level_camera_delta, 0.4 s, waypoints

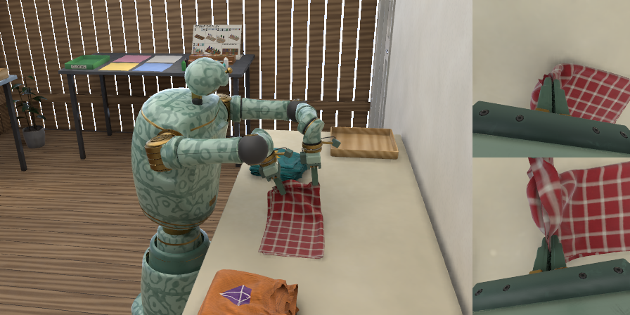R 148 838 1617, 40 91 -7, -9 -4 -99, 3. L 261 792 1594, 11 99 -1, -10 0 -100, 2. Base. Camera 919, -1 40 92, 100 3 0

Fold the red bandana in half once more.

R500500500500500500502 L501504500499500501498 B500500500
